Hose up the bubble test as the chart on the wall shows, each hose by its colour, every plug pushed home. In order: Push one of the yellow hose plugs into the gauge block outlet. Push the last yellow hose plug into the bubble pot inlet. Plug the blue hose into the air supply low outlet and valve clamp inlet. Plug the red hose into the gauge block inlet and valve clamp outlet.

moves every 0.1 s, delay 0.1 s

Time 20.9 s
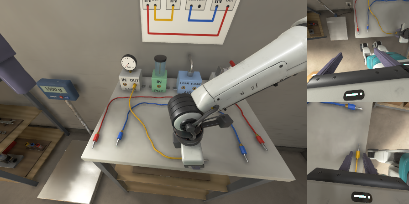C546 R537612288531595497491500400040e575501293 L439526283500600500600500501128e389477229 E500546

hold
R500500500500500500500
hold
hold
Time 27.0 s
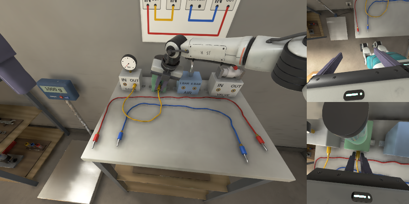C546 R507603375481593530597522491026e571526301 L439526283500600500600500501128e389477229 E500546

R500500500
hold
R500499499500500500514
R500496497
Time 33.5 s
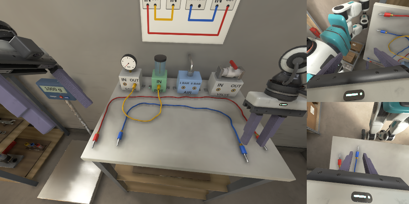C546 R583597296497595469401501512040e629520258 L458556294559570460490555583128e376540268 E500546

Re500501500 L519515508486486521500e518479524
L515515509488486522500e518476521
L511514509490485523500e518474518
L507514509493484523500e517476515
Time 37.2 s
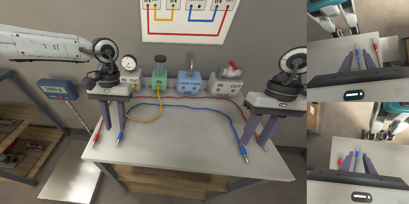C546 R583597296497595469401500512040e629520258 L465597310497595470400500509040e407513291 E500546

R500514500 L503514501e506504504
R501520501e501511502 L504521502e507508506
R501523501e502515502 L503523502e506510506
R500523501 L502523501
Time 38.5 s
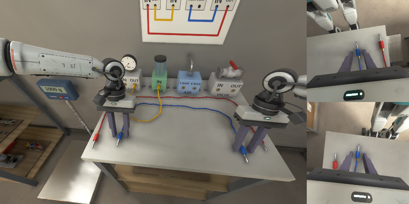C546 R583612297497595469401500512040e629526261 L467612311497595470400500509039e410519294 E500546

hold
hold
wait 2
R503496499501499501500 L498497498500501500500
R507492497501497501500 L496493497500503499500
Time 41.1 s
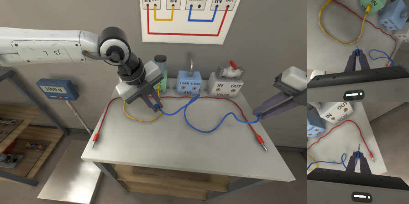C546 R595588322488597522581523446016e637529240 L507588330538591518582458540015e411520295 E500546

R487525547509476494500 L546526542516521501500
R488523544508481495500 L541523540514517501500
R490518539506487496500 L534519536510511501500
R492513534504492498500 L528515531507507500500
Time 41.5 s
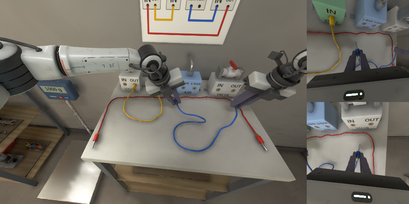C546 R588599342486594530597519483016e631525256 L528598348544587524589455500015e430530301 E500546

R495508528502497499500 L521510525
R496505522 L514506520
R498502514501500500500e492497512 L508502514
R500500508 L503501509
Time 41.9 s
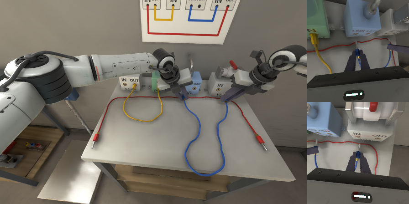C546 R585603356486594532598518491016e625525268 L539603360545585526589455491015e446537302 E500546

R500499503
hold
hold
R499500502499500500500 L499499504499500500500
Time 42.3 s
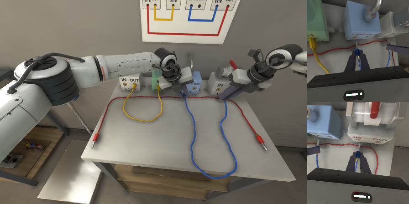C546 R585603357486594533598518491016e624524268 L539603361545585527589455492015e446537302 E500546

R497499504498499500500 L499499507
R496499506498499500500 L500499509498501500500
R496499507 L500499510
R499499508499500500500 L500499509499500500500
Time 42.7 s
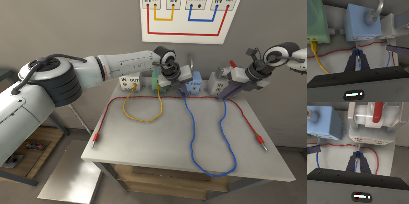C546 R584602359486594530598518492015e623524271 L539602364545586525589455492015e449538302 E500546

R500499508 L501500508
R500500507 L501500508
R501501506 L501501507
R501500505
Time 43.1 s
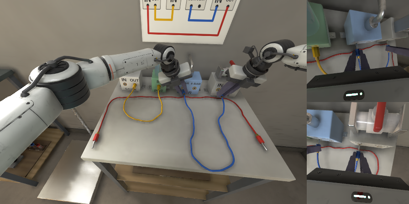C546 R584602362486595529598517491015e620524274 L539602368546586524589455492015e453539301 E500546

hold
hold
hold
L500501508
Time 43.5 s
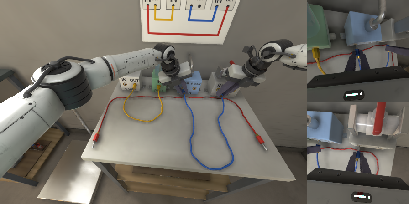C546 R584602363486595529598517491015e620524275 L539602368545586524589455492015e454539301 E500546

L501501515
L502502518501499500500
L502502520
L502502520503499500500
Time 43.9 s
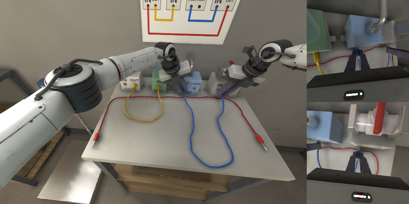C546 R584602364486595529598517491015e620524275 L540602372545586523589456492015e460540300 E500546

L501502515
L501502513
hold
R500500502
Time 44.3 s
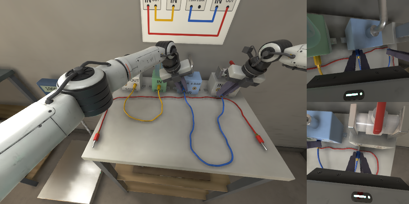C546 R584602364486595529598517491015e620524276 L540602374544587523590457492015e467540298 E500546

hold
R500500501
R500500498
R500501495499500500500
R500502503
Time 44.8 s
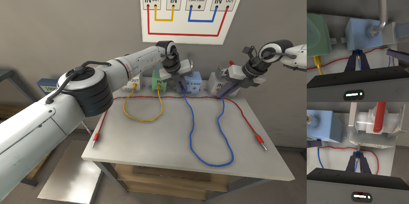C546 R584602362486595529598517491015e621524275 L540602374544587523590457492015e467540298 E500546

R502505512
R502505517
R501504516501500500500
R501504513
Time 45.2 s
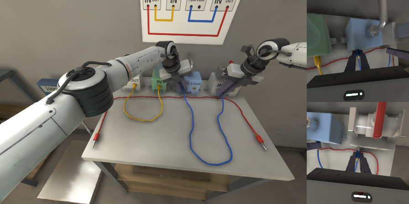C546 R584602366487595528598516491015e618525278 L540602374544587523590457492015e467540299 E500546

hold
R501503505
R500501500500500501500 L501502513
R500501495 L501502513
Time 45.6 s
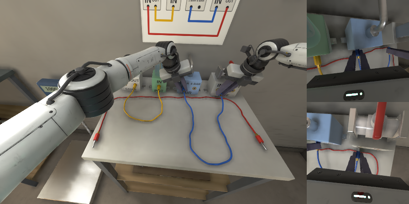C546 R584602366487595529598516491015e618525278 L540602374544587523590457492015e467540298 E500546

R499500493
R499500492498499500500
hold
hold
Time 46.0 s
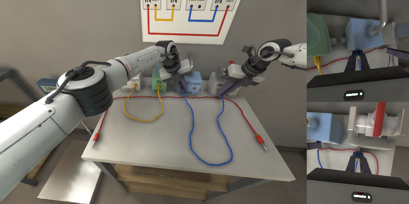C546 R584602364487595529598517491016e619525276 L540602374544587522590456492015e467540298 E500546

R500502500499500501500
hold
hold
R500502498
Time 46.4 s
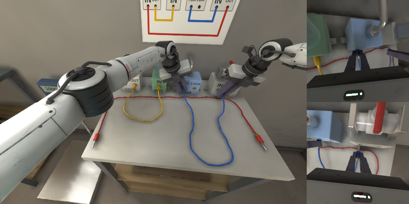C546 R584602363486595527598517490015e620525276 L540602374544587522590456492015e467540298 E500546

R500501495499500500500
R502502503
R502504513
R502505516500500499500
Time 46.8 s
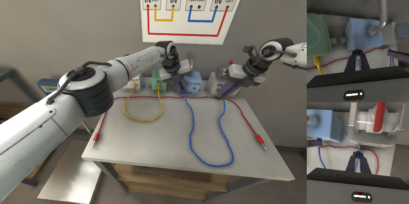C546 R584601363486595527598517490015e620524275 L540602374544587522590456492015e467540298 E500546

R501504515501500499500
R501504513502500500500e496499504
Re497498503
R501503507501500501500
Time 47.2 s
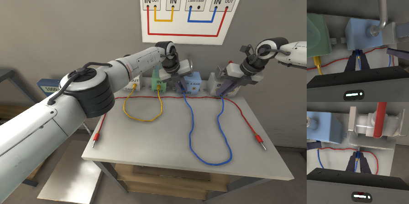C546 R584602365487596526598516490015e617525279 L540602375544587523590456492015e468541299 E500546

R500501502
R500501498500499500500
R499500495
R499500496
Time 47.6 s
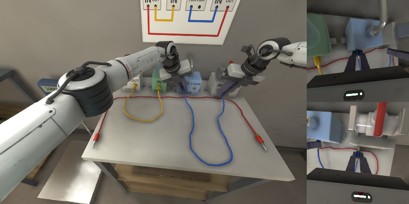C546 R584602363487596526598516491015e618524277 L540602374544587522590456492015e467540298 E500546

R500501500500500501500
hold
L501502513
hold
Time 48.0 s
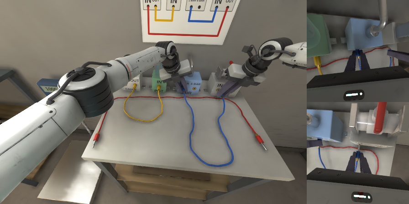C546 R584601362486595527598517491015e619524276 L540602374544587522590456492015e467540298 E500546

hold
R501503503
R502505504499500500500
hold
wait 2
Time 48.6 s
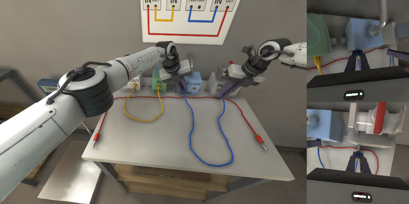C546 R584602363486596526598516491015e619524277 L540602374544587522590456492015e467540298 E500546

R501503503501500500500 L501502511
R501503503503500500500 L501502509
R501503504504500500500 L501502507
R501503503503500500500 L501502506
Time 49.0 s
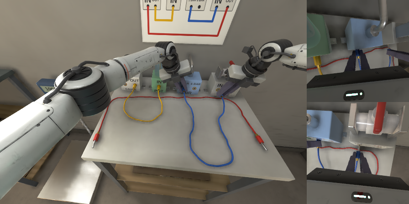C546 R584602363486595529598517491015e620524275 L540602374544587523590456492015e465540299 E500546

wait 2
R501501501
hold
R501501500
R501500500
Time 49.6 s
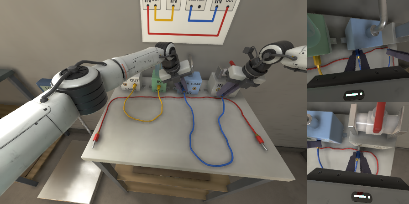C546 R584602363486594531598517492015e621525274 L540602373545586524589456492015e463540299 E500546

R501500500
hold
hold
R501501508501501499500
R502501515
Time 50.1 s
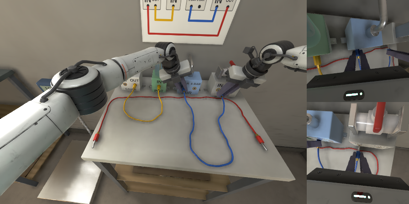C546 R584602364487594531598516492015e620525275 L540602374545586524589456492015e463540299 E500546

R503501518
R503502521
R504503525504501500500
R503503525 L500502505
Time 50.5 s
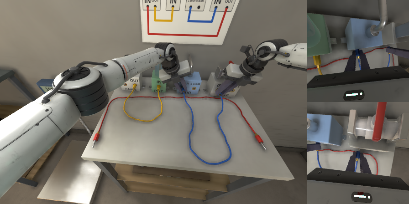C546 R584603368486595529598517492016e618525278 L540603374545586524589456492015e464541299 E500546

R503502521
R502502515
R502501510503500499500 L500501505
R501500505502500500500 L500501504
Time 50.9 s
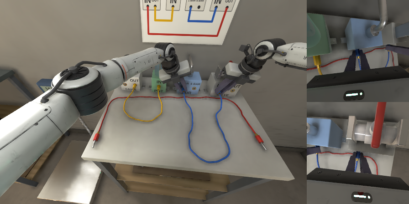C546 R585603370487594530598516491015e616526280 L540603374545586524589456492015e463541300 E500546

R501499501 L500501502
R501499498501500500500 L500502500
L499502500
hold
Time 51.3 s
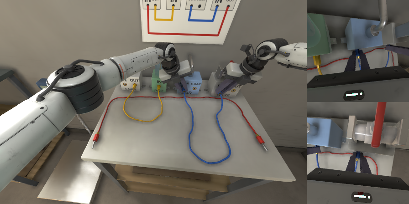C546 R585603368487594531598517491015e617525277 L540602373545586524589455492015e461540299 E500546

hold
R501499498500500500511 L499502500501499500511
hold
hold
hold
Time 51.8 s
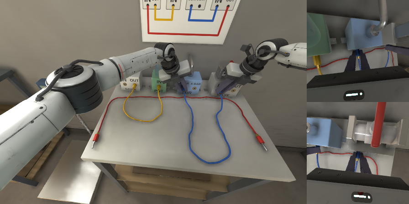C546 R585603368487594531598517491026e617525277 L539602373546586524589455492015e460540299 E500546

hold
R499500500
R499500500500500500514 L500500500501500500514
R500498498 L500497498500500500500
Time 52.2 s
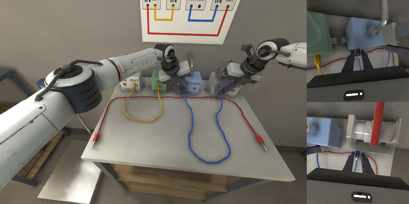C546 R585602368487594531598517491040e617525277 L539603373545586525589455492040e459540300 E500546

R501495494 L498494496
R501490489e506491491 L493491491
R502487485500501500500e509491487 L486488485500499500500
R504484480499505501500e511493485 L477485479497495500500
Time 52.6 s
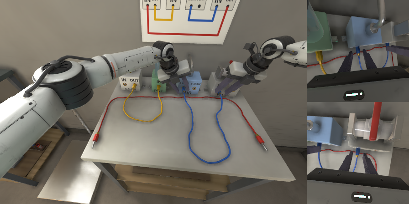C546 R585598364487594531598517491040e620523273 L536599369545586526589455493040e450537301 E500546

R506484476496510503500 L470485475493491499500
R507487474494516505500 L464486473488485498500e456479499
R508490474492522505500 L460488472484480498500e459479496
R509492474490527506500 L458491472481475499500e463485494
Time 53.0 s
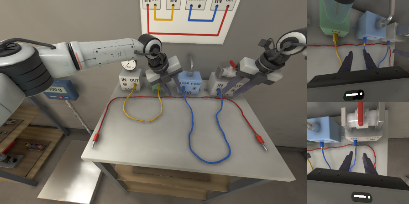C546 R588593354488595528594520471040e624521267 L523593359542588523588454514040e435530302 E500546

R509494475489531507500 L456494472480471499500
R510497474488534506500 L454496472479467500500
R510498474487537505500 L452497471477464501500
R510498473487539504500e503495492 L452498471477462502500
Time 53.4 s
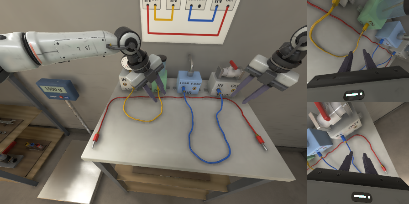C546 R592590343490598517567519428040e627520262 L504591347536592514568464564040e418524298 E500546

R510500473488541503500e503495492 L452501471477460503500
R510501473488542502500e503498493 L452503470478458504500
R510503473487542501500e503499493 L452504471479457506500
R510505474488542499500e503504496 L454505472480458508500
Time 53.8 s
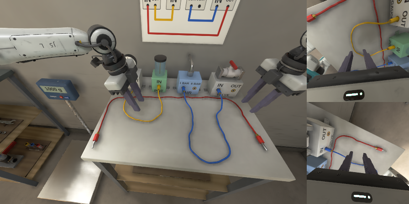C546 R597590331493600504510505401040e629518259 L483591334527596503516493598040e404520292 E500546

R509506476488543497500e503507497 L456507473481458509500
R509507477489542496500e502505498 L458508475483458510500
R508507478489540495500e501501498 L460508477485459510500
R507507479490538494500 L464507478486461511500
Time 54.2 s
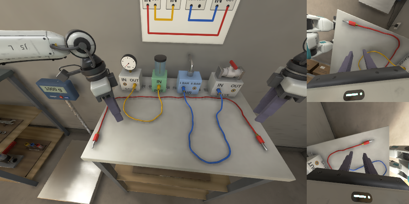C546 R601593320496599490448489415040e630520257 L464594322516598490454517587040e394517284 E500546

R507506482491537493500 L468507480487463512500e492493491
R506506484492534492500 L471507483489465513500e495492493
R506505486492532492500e500505502 L475505485491468512500e495494494
R504504488493528492500 L479504487493472511500
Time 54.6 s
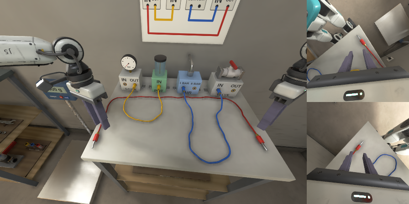C546 R604596312498597478408489462040e630521257 L449598313507597478410516540040e389514279 E500546

R504503490494525493500 L483503489494475511500
R503501492495521493500 L487502491494479510500
R502501494496517494500 L490501494496483508500
R501501497497512496500 L493500497498488506500
